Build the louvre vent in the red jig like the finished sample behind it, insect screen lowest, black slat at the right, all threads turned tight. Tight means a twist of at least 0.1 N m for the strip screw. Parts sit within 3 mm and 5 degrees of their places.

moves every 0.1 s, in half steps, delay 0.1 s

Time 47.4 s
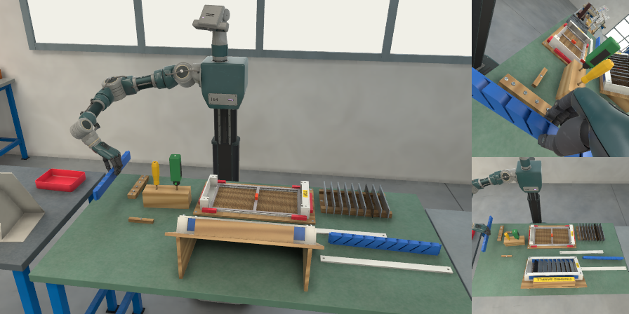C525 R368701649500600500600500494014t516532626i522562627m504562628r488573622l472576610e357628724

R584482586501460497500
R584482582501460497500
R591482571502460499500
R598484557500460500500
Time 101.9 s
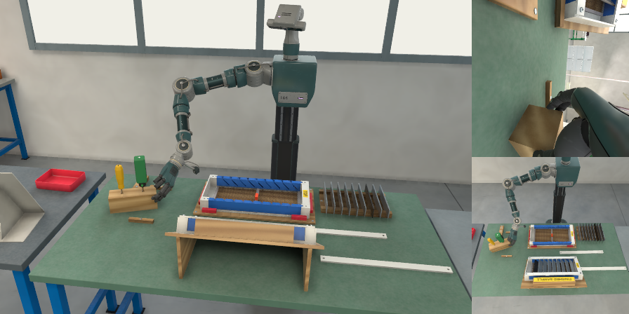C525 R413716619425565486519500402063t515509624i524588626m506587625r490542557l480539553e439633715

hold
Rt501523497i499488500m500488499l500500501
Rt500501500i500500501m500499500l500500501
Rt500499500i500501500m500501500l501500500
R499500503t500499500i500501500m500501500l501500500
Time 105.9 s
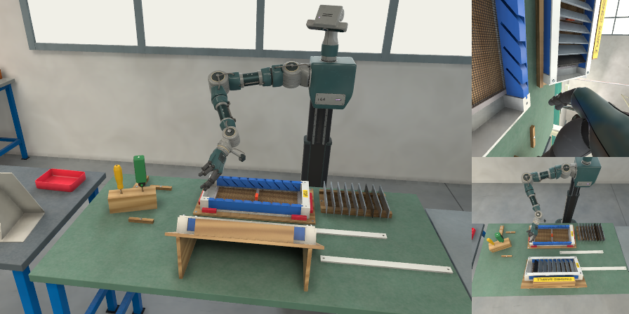C525 R466700616425565487518500402096t515491624i524602626m506603625r490541566l478539559e483627717

hold
hold
hold
hold
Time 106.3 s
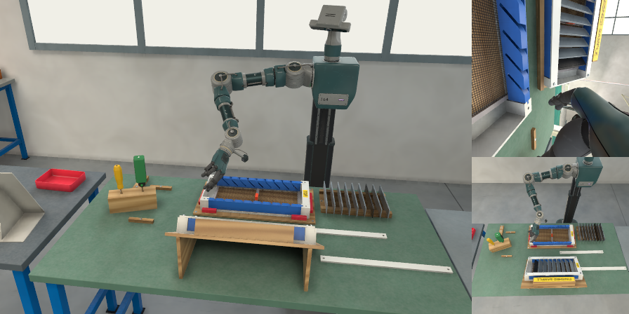C525 R465700616425565487518500402096t515491624i524602626m506603625r490541566l478539559e483626717

hold
hold
hold
hold
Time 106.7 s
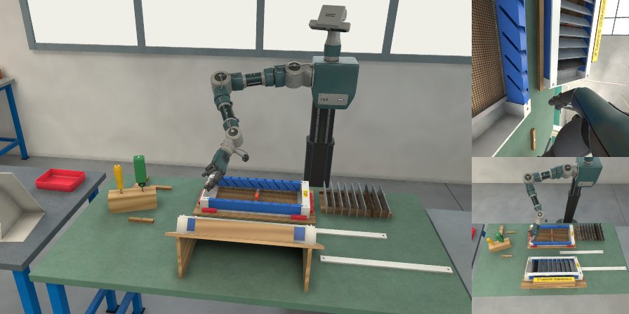C525 R467700616425565487518500402096t515491624i524602626m506603625r490541566l478539559e483626717

hold
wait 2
Rt500499500i499501500m499501500r500499505l500500502
Rt500498499i498503499m499502500r499503529l502496515
Rt500497499i497503499m498503500r496530552l499512540
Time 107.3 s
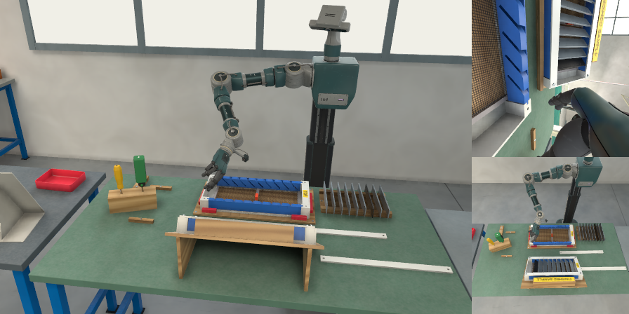C525 R467700616425565487518500402096t515491624i524603625m506603625r490539569l479539561e483627717

Ri498503499m498503500r497556548l494546546
Rr496561524l492566525
Rr501534504l493552501
Rr501516498l499521494
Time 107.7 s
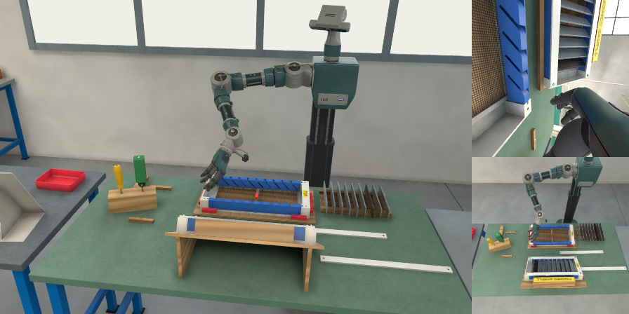C525 R467700616425565487518500402096t515488623i521606624m504606625r486597623l472591608e483626717

Rt501503501i500499500m500499500r501504499l500504498
Rt503517502m500485501r500488501l498494503
Rt504525503i501486504m500482501r499482502l496486506
Rt503524501i502482503m499485501r499482502
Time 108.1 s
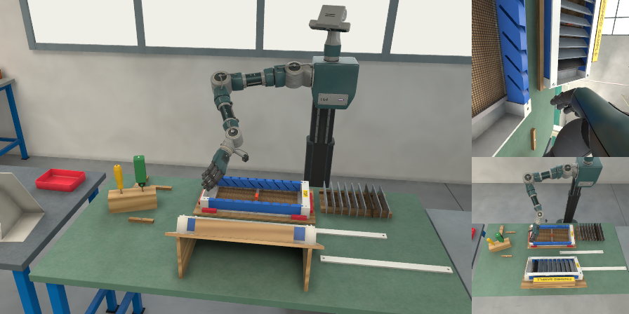C525 R467700616425565487518500402087t517498625i521604625m504598626r487596623l470597606e483626717

Rt502518499i501482503m499487501r500483500
Ri500482501m500488501r501483498
Ri499482499m500488500r501486498
Ri499482499m501488500r501492498
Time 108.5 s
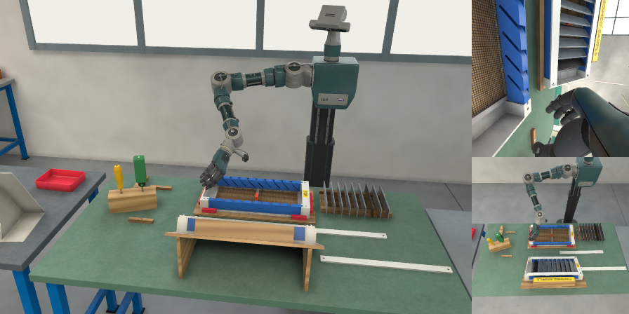C525 R467700616425565487518500402044t520520625i522579629m503580627r487573623l468586610e483626717

Ri499484497m500488499
Rm501488499
Rm500489498
hold
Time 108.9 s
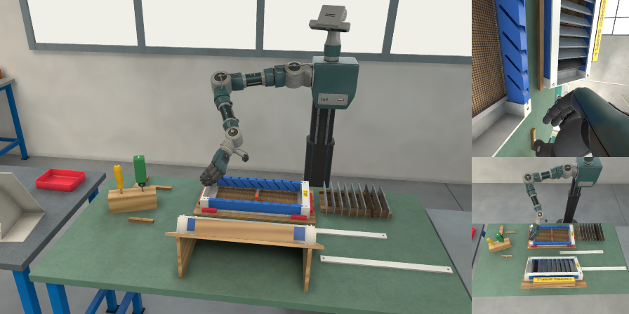C525 R467700616425565487518500402026t520521625i521560626m504565626r488568621l468586610e483626717

hold
R507498502
R530498501504496499500
R558496500507492497500
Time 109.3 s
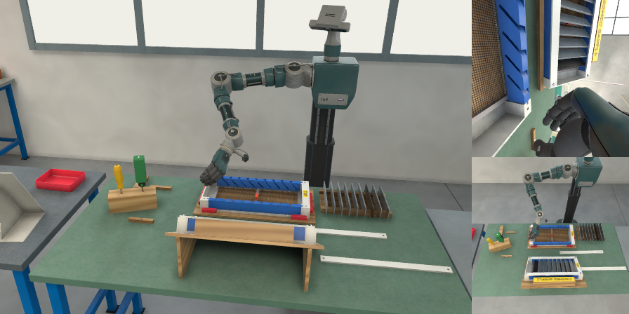C525 R467700616425565487518501402023t520521625i521560625m504560625r488568621l468586610e483627717

R585494500511486496500
R604496499513484495500
R613496500515482494500
R614496498516482492500
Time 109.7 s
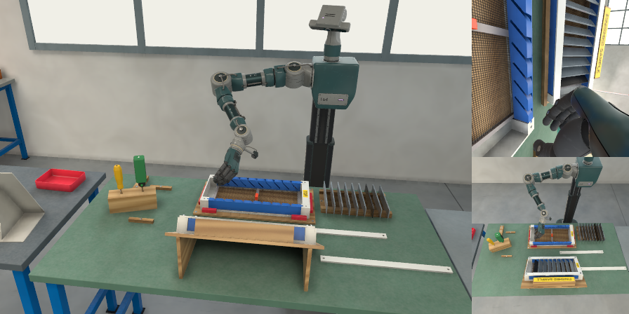C525 R485700615429568485528508404023t520521625i521560625m504559625r488568621l468586610e484628714

R613496498516482492500
R613498498515484494500
R613498500515484494500e509508450
R613496500517482494500e512510446
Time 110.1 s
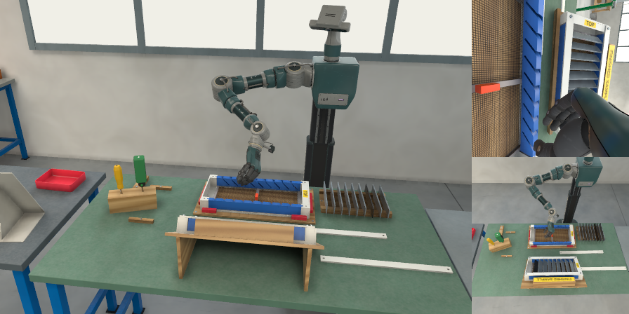C525 R508700615434573484540517410023t520521625i521560625m504559625r488568621l468586610e485631705

R613494498517482494500e515512443
R613498500516482492500e520516439
R613498498514484493500
R613498498515484494500
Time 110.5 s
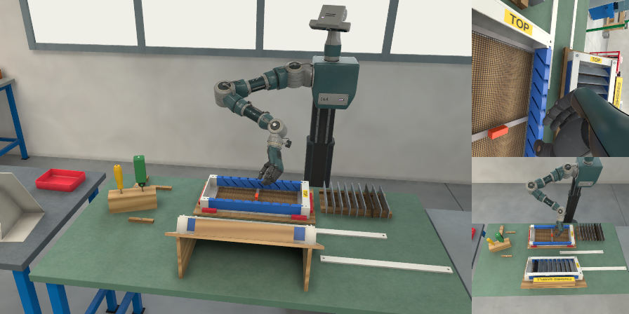C525 R532699614440578485552524418023t520521625i521560625m504559625r488568621l468586610e489634692

R613496498515482494500
R613496498514482493500
R613496498514482493500
R613498498517482494500e550508423
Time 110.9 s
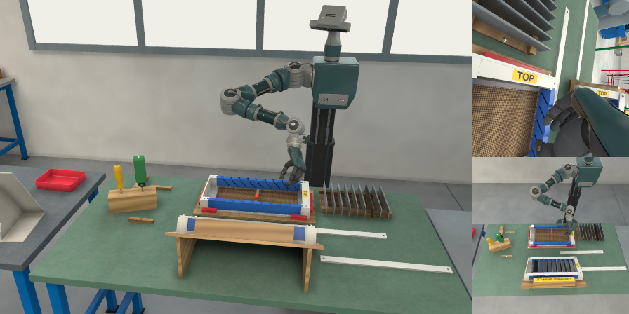C525 R555699614445583486563530428023t520521625i521560625m504559625r488568621l468586610e498638677

R614498498517482494500
R614498498514484493500
R613498498514484493500
R611496499515482494500
